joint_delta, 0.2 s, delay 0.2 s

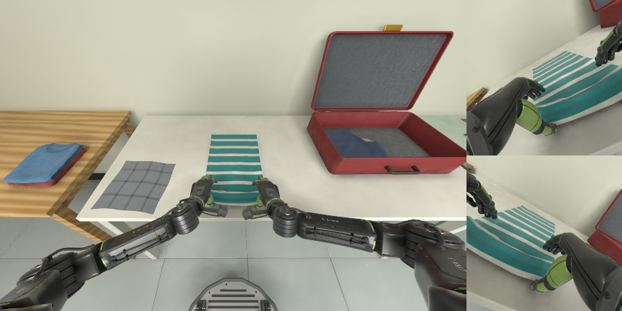R joints 42 43 -85 117 -15 -65 98, 455 -92 33, 35 20 -91, 93 -1 36, 77, tips 15 0 125, 21 92 126, 4 93 125, -12 92 122, -28 96 106. L joints 24 36 -62 115 -14 -61 79, 462 80 35, 35 -20 -91, -93 0 -36, 77, tips 15 -3 125, 21 -97 126, 4 -93 125, -13 -93 121, -28 -94 108. Torso joints 416. Base. Head 0 46. Camera 102 0 626, 70 0 -72, 0 -100 0

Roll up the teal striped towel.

R500497501491506506499489t500504500i500495500m500492500r500494500l500491503 L502498500492507504498488t500497500i500509500m500509500r500508500l500507501 E500499
